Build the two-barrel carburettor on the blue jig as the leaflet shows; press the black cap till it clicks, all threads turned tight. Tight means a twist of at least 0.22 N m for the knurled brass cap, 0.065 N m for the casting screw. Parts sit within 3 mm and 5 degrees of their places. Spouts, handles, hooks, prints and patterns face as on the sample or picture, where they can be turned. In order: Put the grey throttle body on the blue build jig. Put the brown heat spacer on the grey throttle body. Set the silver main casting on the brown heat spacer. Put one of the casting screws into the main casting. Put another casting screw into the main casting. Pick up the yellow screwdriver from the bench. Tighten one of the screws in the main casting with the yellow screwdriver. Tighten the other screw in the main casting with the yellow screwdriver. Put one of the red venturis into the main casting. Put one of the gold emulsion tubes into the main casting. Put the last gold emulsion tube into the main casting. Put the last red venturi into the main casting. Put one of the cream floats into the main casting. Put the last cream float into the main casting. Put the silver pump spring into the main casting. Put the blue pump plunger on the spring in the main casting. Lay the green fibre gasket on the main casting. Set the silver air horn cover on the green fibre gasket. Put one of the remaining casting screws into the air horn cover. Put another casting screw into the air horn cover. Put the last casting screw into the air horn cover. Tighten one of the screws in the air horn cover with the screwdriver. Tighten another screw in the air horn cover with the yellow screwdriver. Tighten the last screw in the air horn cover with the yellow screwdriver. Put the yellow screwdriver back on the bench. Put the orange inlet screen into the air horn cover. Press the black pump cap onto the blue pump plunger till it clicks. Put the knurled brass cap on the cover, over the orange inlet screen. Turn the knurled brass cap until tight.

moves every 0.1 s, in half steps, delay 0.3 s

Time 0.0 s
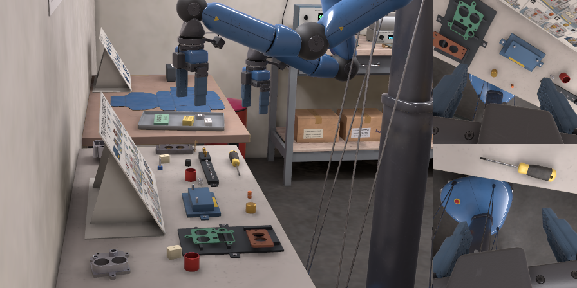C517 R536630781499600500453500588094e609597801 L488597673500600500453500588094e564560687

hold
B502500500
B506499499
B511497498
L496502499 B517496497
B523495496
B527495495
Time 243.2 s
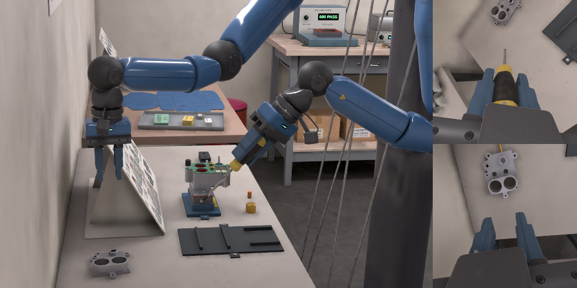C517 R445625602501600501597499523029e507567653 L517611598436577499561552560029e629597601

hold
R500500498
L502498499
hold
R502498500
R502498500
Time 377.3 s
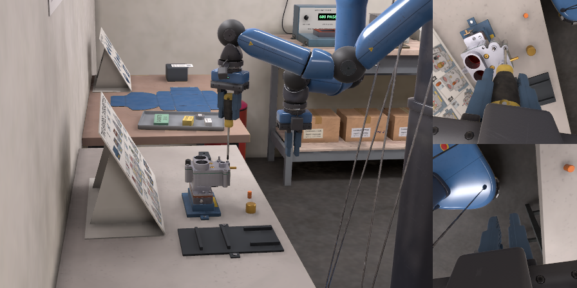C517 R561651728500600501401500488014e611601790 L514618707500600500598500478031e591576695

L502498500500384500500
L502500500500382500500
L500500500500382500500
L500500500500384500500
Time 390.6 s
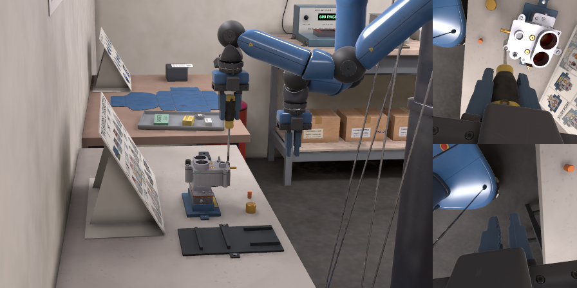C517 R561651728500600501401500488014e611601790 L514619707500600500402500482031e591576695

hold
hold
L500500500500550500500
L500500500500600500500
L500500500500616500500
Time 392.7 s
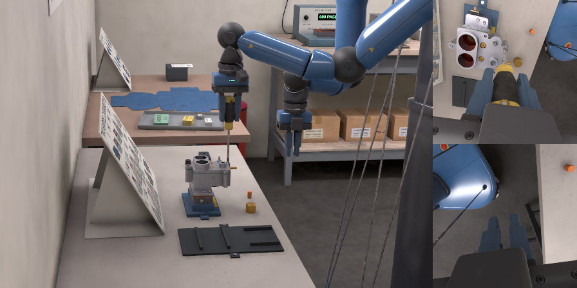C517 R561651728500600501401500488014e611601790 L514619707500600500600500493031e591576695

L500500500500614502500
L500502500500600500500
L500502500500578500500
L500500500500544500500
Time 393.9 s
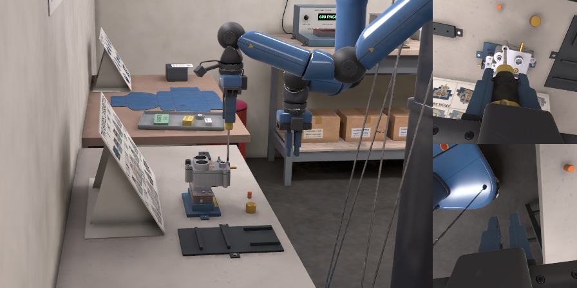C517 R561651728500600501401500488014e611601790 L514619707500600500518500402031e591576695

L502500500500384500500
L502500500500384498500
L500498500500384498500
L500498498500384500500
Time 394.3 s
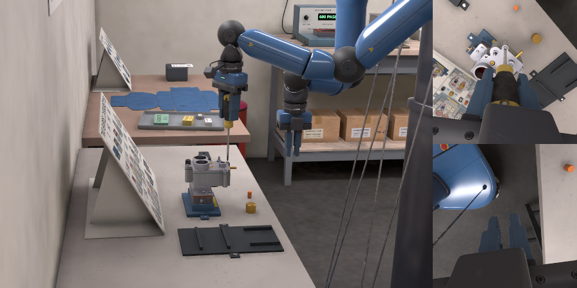C517 R561651728500600501401500488014e611601790 L514618707499600500579500439031e591576695

L500500498500384500500
L502500500500384500500
L502498500500384500500
L502498500500384500500
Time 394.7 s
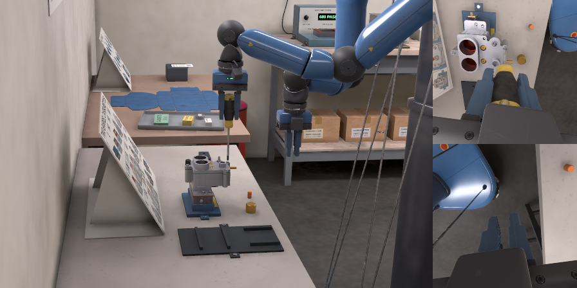C517 R561651728500600501401500488014e611601790 L514618707500600500599500511031e591576695

L500500500500384500500
L500500500500384500500
L502498500500384500500
L502498500500382500500
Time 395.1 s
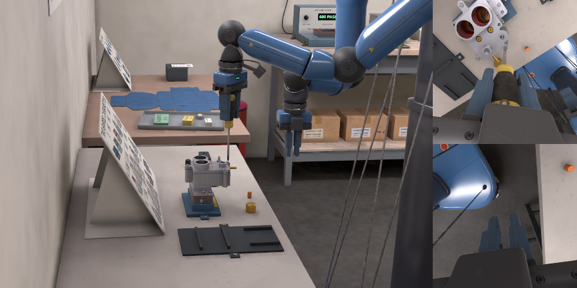C517 R561651728500600501401500488014e611601790 L514618707500600500545500589031e591576695

L500500500500382500500
L500500502500384500500
L500498502500384500500
L500498500500384500500
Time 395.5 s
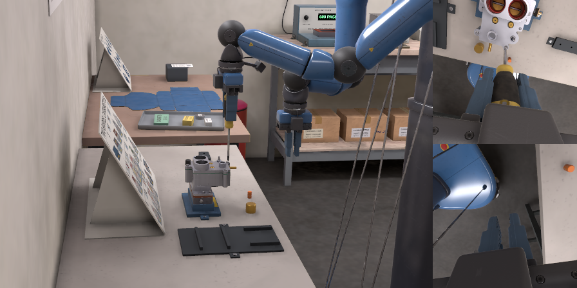C517 R561651728500600501401500488014e611601790 L514618707500600500459500591031e591576695

L500498500500388500500
L502500500500406502500
L502500500500428502500
L500504500500460500500
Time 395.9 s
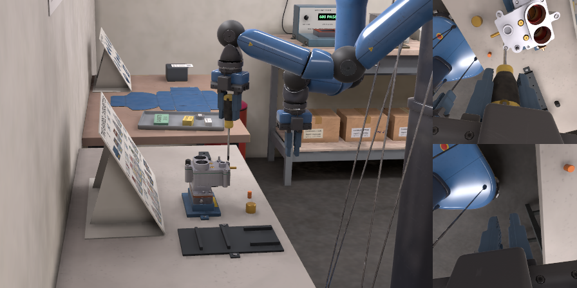C517 R561651728500600501401500488014e611601790 L514618707501600500404501526031e591576695

L500506500500486500500
L500506500
L502506500
hold
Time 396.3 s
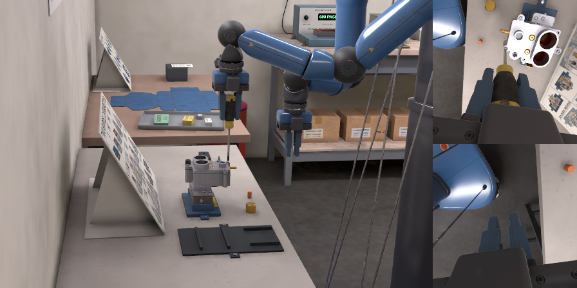C517 R561651728500600501401500488014e611601790 L514618707500600500401500483031e591576695

hold
hold
L500500500500548500500
L500500500500596500500
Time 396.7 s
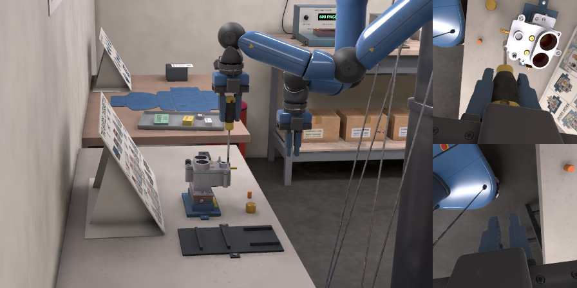C517 R561651728500600501401500488014e611601790 L514619707500600500402500482031e591577695

L500500498500612500500
L500500498500612498500
L500500498500612498500
L500500498500612500500
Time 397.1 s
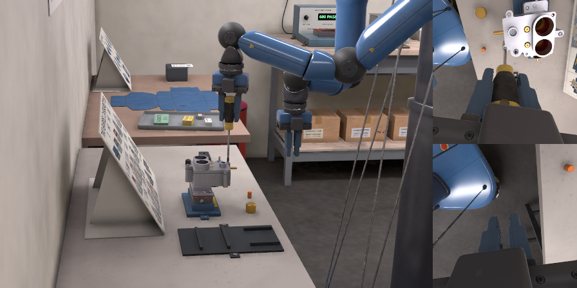C517 R561651728500600501401500488014e611601790 L514619707500600500404500528031e592577695

L500500498500612500500
L500500500498614500500
L500500500498614500500
L500500498498612500500
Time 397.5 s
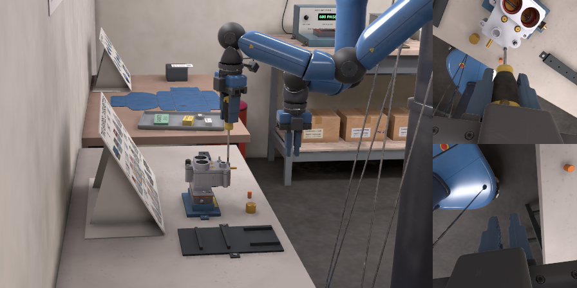C517 R561651728500600501401500488014e611601790 L514619707500600501468499595031e591577695

L500502498500612500500
L500502498500614500500
L500500500498614500500
L498500500498612501500
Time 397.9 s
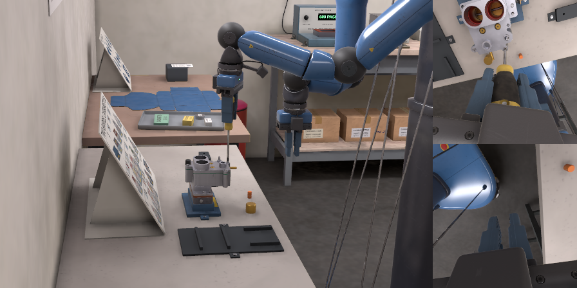C517 R561651728500600501401500488014e611601790 L514619707500600500541500591031e591576695

L500500500498612500500
L500502500500612500500
L500502500500614500500
L500502500500614500500
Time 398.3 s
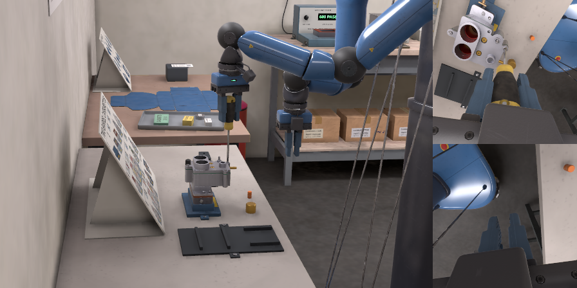C517 R561651728500600501401500488014e611601790 L514619707500600500596500528031e591576695

L500500500500612500500
L500500500500610500500
L500500500500602500500
L500500500500590500500
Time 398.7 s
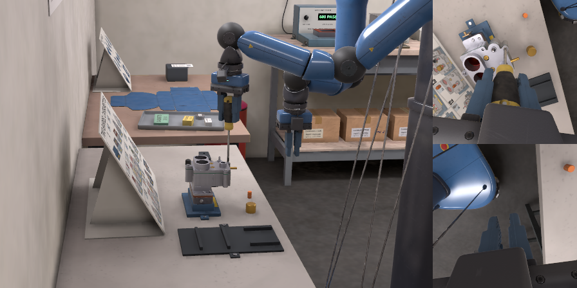C517 R562651728500600501401500488014e611601790 L514619707500600500578500438031e591576695

L500500500500568502500
L500502500500546502500
L500502500500524500500
L500502500
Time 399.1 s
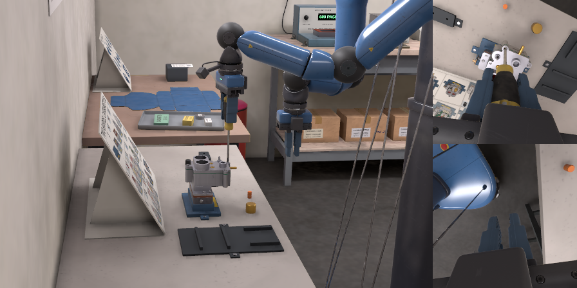C517 R561651728500600501401500488014e611601790 L514619707500600500523500403031e591576695

hold
hold
L500500500500492500500
L500498500500484500500
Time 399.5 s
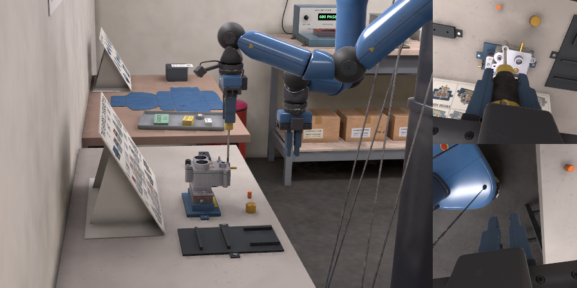C517 R561651728500600501401500488014e611601790 L514619707500600500513500401031e591576695

L500494500500486500500
L500490500500484500500
L500492500500448500500
L500496500500406500500
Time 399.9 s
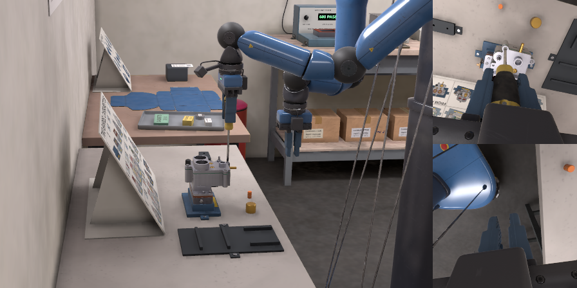C517 R561651728500600501401500488014e611601790 L514619707500600500519500402031e591576695

L502498500500388500500
L502498499500386500500
L500500498500384500500
L500500500500384500500
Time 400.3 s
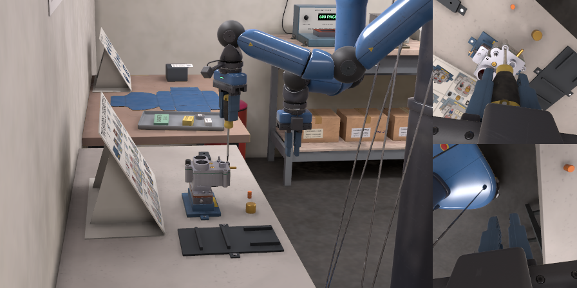C517 R561651728500600501401500488014e611601790 L514618707500600500572500431031e591576695

L500500500500384500500
L502498500500384500500
L502498500500384500500
L502500500500384500500
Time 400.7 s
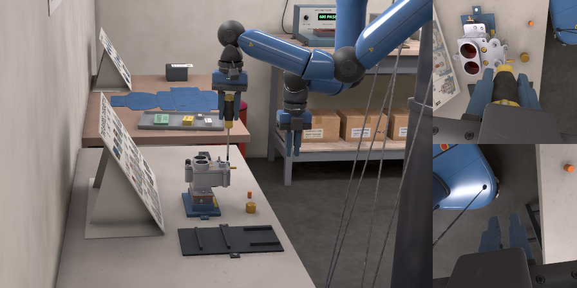C517 R561651728500600501401500488014e611601790 L514618707500600500599500511031e591576695

L502500500500384500500
L502498500502384500500
L500498500502384500500
L500500500500382500500
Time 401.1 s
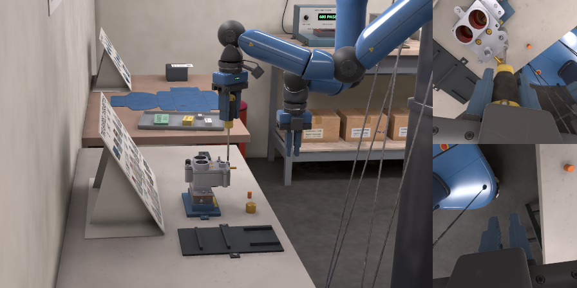C517 R561651728500600501401500488014e611601790 L514618707500600499563501577031e591576695

L500500500500382500500
L502498500500384500500
L502498500500384500500
L501500502500384500500
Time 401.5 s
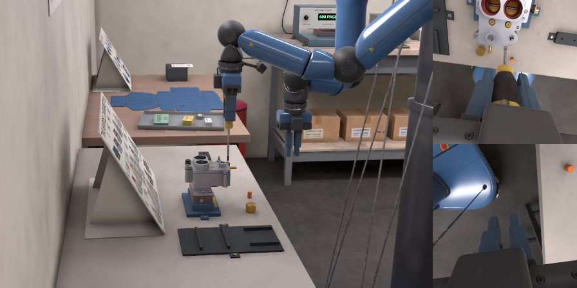C517 R561651728500600501401500488014e611601790 L514618707500600500469500595031e591576695

L500500502500384500500
L500498500500388500500
L500498500502406500500
L500500500500428502500
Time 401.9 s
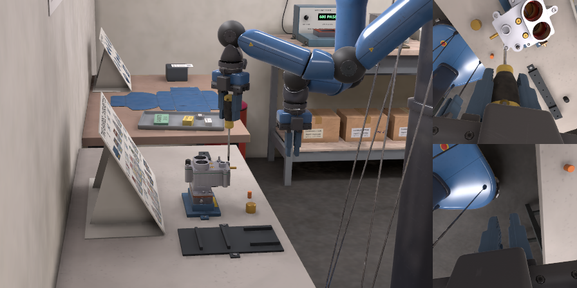C517 R561651728500600501401500488014e611601790 L514618707500600500407500536031e591576695

L500504500500460500500
L500506500500486500500
L500506500
hold
